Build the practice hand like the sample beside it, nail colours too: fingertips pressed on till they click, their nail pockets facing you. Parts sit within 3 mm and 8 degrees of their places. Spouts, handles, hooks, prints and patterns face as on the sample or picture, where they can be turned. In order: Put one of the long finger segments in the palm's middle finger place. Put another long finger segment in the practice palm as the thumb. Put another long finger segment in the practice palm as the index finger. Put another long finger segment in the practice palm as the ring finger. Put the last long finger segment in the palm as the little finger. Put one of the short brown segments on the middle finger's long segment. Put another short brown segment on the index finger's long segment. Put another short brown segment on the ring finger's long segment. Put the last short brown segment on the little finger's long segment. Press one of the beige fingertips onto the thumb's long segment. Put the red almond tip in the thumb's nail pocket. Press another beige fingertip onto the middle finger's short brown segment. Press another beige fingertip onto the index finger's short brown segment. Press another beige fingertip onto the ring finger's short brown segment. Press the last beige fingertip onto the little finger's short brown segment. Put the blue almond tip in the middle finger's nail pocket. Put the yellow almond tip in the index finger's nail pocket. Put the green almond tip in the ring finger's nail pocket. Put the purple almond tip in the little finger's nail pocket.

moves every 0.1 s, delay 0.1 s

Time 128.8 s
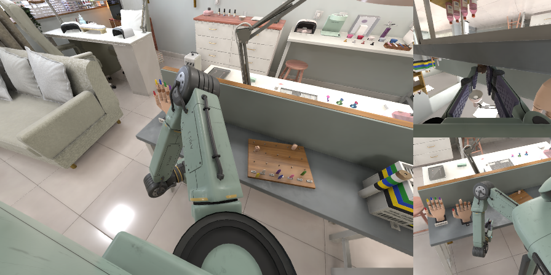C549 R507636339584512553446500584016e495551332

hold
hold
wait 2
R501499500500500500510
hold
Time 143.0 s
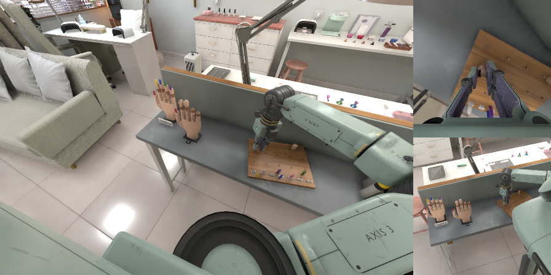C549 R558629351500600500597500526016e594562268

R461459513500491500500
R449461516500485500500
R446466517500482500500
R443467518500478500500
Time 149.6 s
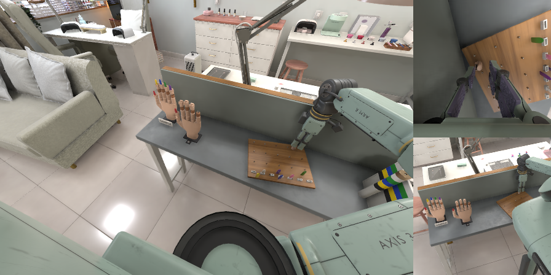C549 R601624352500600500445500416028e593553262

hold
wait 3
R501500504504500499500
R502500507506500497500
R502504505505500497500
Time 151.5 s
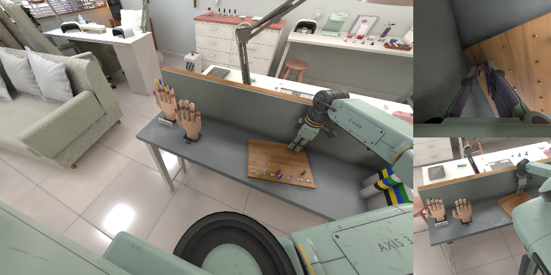C549 R601632354503600506445507417017e594556261

hold
hold
R500491500
R497479500500499500500
R484470503500495500500e497488499
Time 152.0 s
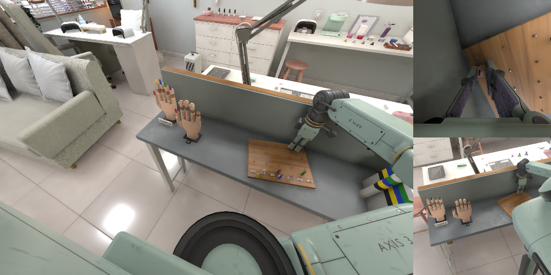C549 R601631354503600506445507417016e594556261

R468469505500488500500
R455472508500477500500
R450477508500466500500
R447481509500458501500
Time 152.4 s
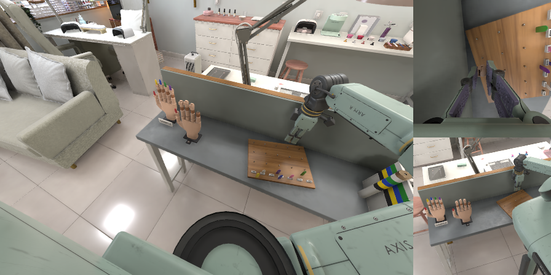C549 R590619356503600507461507408016e593551261

R447482508499453501500
R447482509499449500500
R447482509500447500500
R446482508500445501500
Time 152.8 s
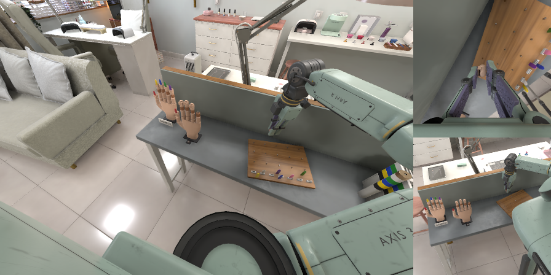C549 R565610360498600506535507406016e590550270

R447482508500443501500
R447483509500442500500e490508534
R447483509500441500500
R446482509500441500500
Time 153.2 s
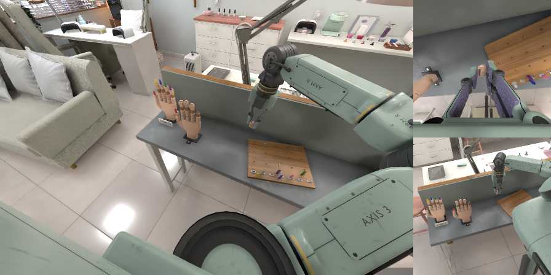C549 R546603363494600503587507452016e588551279

R448482508500444500500
R447482508500447500500
R447482508500450501500
R447482509500453501500
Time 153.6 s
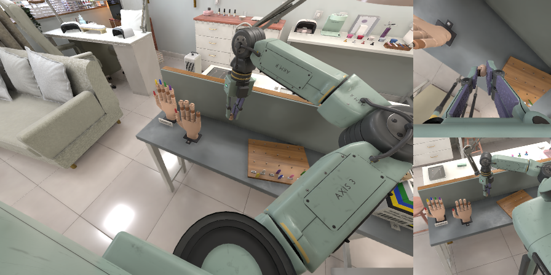C549 R523596366494600497595506531016e579552296

R449483509500458500500
R452486508500466500500
R456490506500475500500
R468497505501487501500
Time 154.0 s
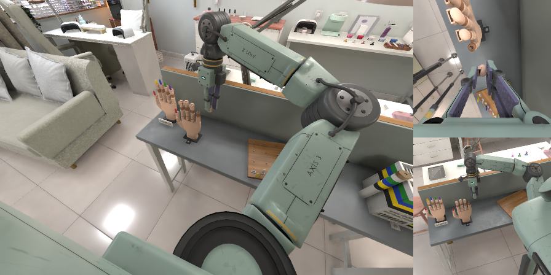C549 R500588370497600493557507582016e562550313

R480502503
R492504502
hold
hold
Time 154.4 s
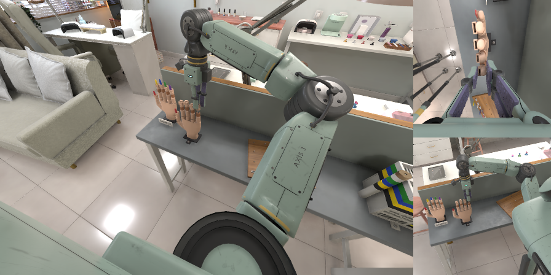C549 R492588371497600494551507586016e559550316

hold
R500501498503495498500
R499501497506491497500
R499501498505492497500
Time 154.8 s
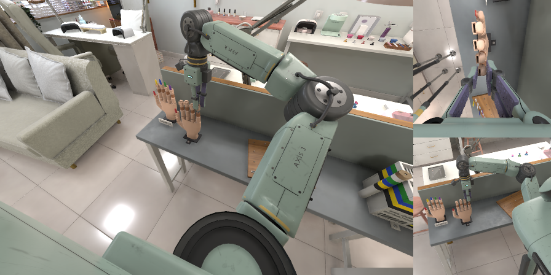C549 R492589371497600495549505587016e560550316

R500500499502497499500
hold
hold
R500502500500501500500
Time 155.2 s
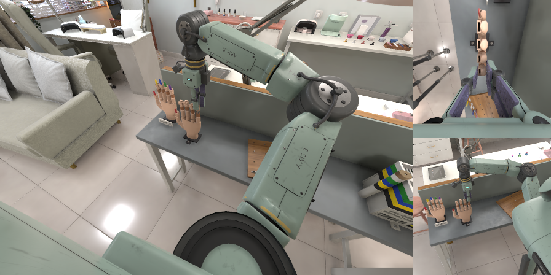C549 R492589370500600500543500590016e560550315

R500504500500502500500
R500508500
R500509500
R500509499
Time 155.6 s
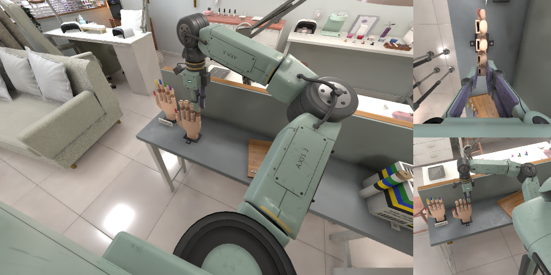C549 R492591371500600501545500589016e561550315

R500512500
R500515500
R500517500
R501518499
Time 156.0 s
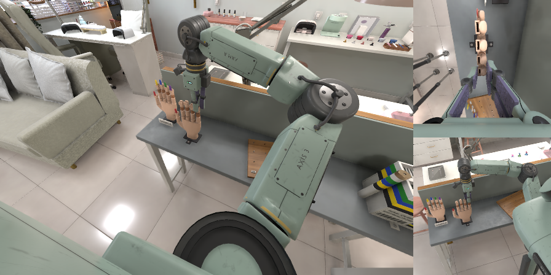C549 R492591371499600502546499589016e561551315

R501518499
hold
hold
hold
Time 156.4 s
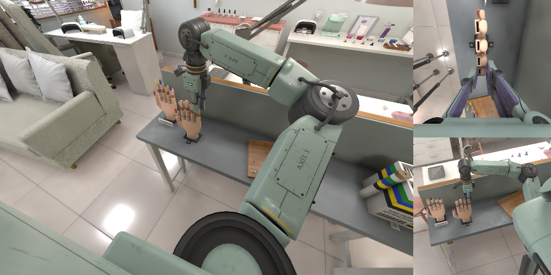C549 R492592371499600502545499589016e562552315

R500509500
R500503500497500498510
R500502500498500498509
hold
hold
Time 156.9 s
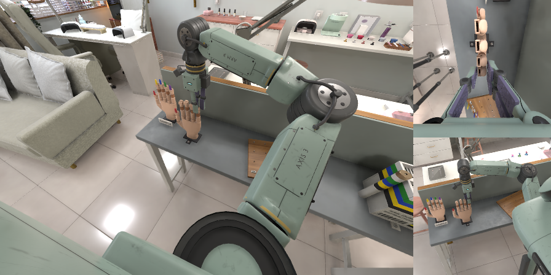C549 R492593370500600500545500589023e561551315

R501499500
hold
hold
hold
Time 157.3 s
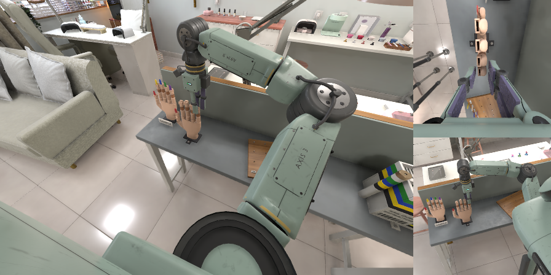C549 R492593370500600500545500589025e561551315

R500487500
R502475498
R512475491500499501500
R526487483500498500484
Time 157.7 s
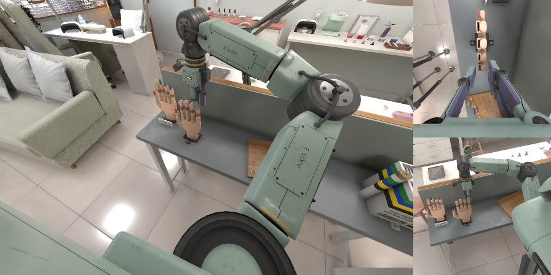C549 R494585369500600500545500589025e562548313

R540504474499496500500
R546517469499493500500e541506460
R550524466500491500500e543510453
R550525466500489500500e539512451
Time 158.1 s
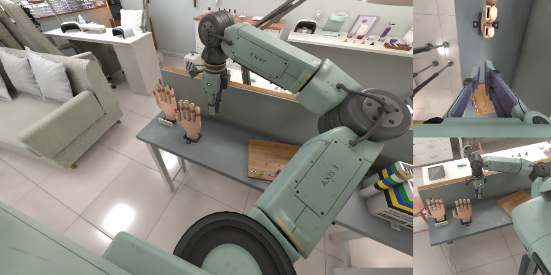C549 R512590357500600501536499593009e577550297

R550526467499488500500e534507446
R551526467499487500500e530509445
R549524466499487500500
R550525466499487500500e522516444
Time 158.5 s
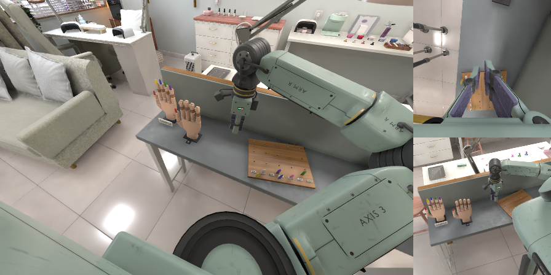C549 R533601343500600501519500598009e591556274

R550526467499487499500e516509441
R551526466500487499500e513514439
R549524467500488500500
R548525468499489500500
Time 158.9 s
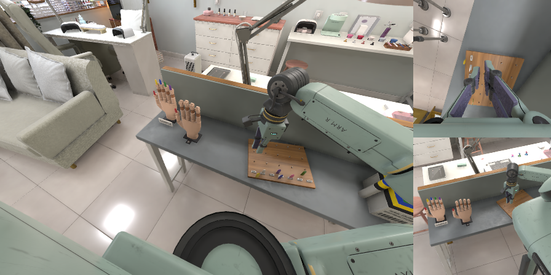C549 R552610331500600501503499600009e596560255

R547526469499491499500
R541526472500493499500
R530523479
R518518487
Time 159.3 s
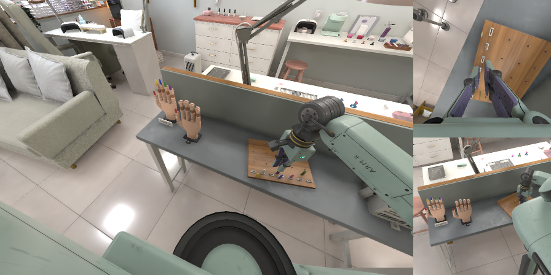C549 R570621318500600501491499600009e597570234

R507510496
hold
hold
hold
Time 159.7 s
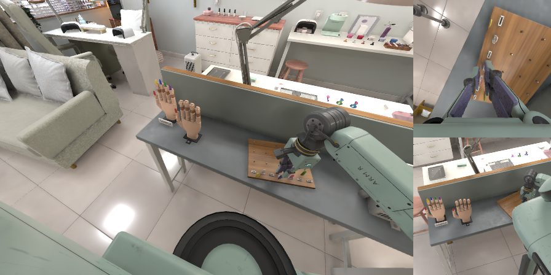C549 R573624316500600500490500600009e596573229

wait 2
R500505500500499500503
R500509500500498500503
R500512500499499500503
R500511500500500500496
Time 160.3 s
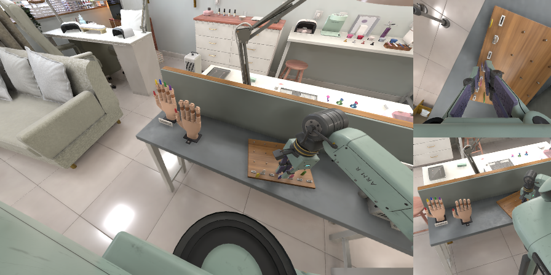C549 R573626316500600500489500599012e596574229

R500509500
R500507499500500500488
R500505500
hold
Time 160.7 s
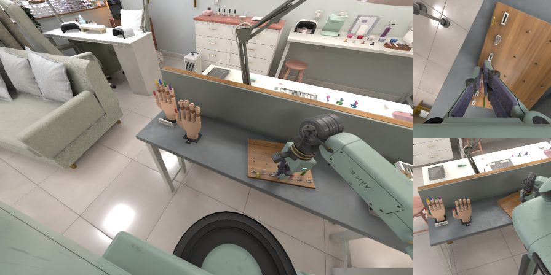C549 R573630316500600500489500599002e596576229

hold
R500489500
R499474501
R492460505
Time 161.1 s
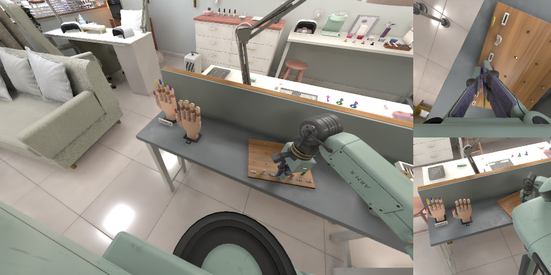C549 R573627316500600500489500599001e596573229

R483456511
R469461520500503500500
R458467528500506500500
R451472532500508500500
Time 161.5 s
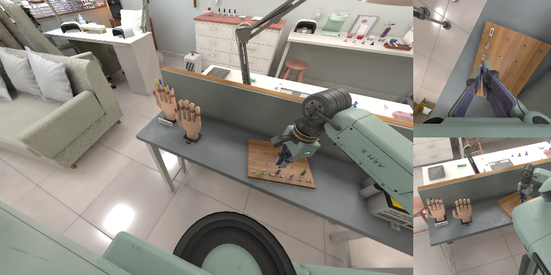C549 R566612321500600500490500600001e597566237

R449474532500509501500
R449475532500510501500
R451476531500511501500
R451477531501511501500
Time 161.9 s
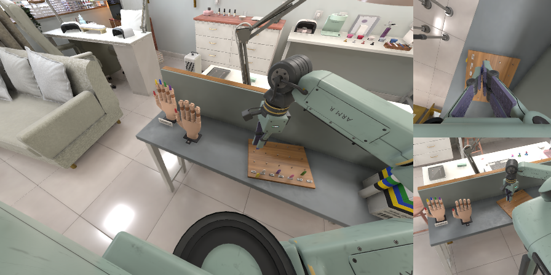C549 R545601334500600499503501600001e594554259

R451477531501511500500
R449475532500511500500
R450475532500511500500e470485551
R450476532501511501500e469494551
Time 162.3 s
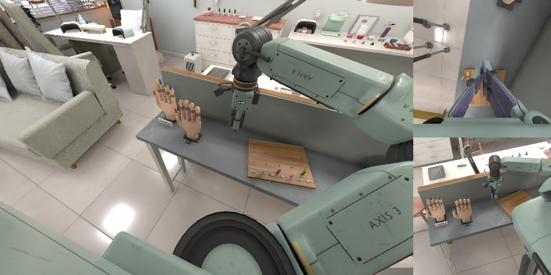C549 R522589349500600499521501598001e580541286

R451477531501511501500e465490545
R450475532501510500500e459485542
R450475532501509500500e457494543
R450477532501508500500e454498542
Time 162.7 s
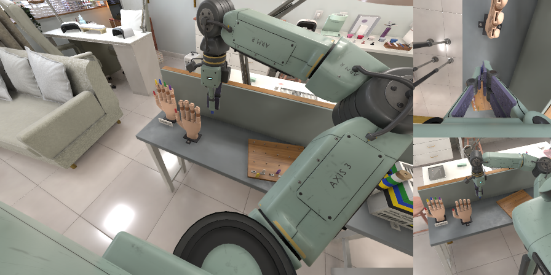C549 R501579362500600499536501593001e564537305

R452482531501507500500
R459494526501504500500
R469507519
R486517511
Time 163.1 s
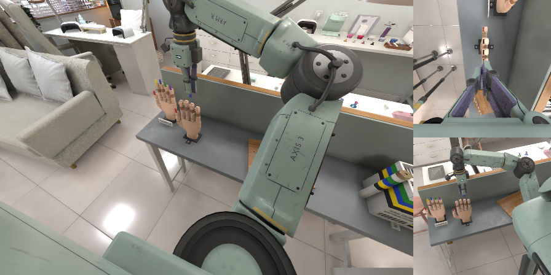C549 R484573372500600499543500590001e549536315

R497520505
R501514500
hold
hold
